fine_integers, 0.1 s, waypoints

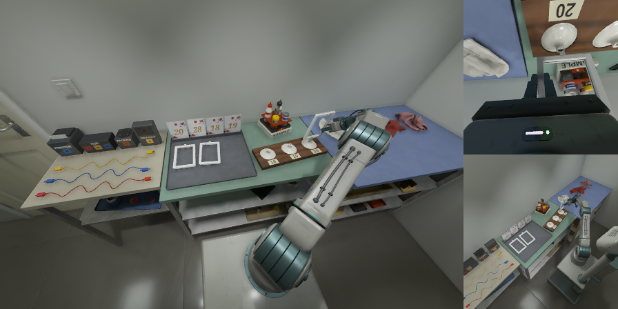R 617 -522 134, 65 12 -75, -15 99 3, 13. Base. Camera 1 136 714, 66 -12 -74, -17 -98 0
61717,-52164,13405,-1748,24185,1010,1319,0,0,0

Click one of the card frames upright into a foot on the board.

61738,-52140,12838,-1656,24275,871,0,1,0,-1
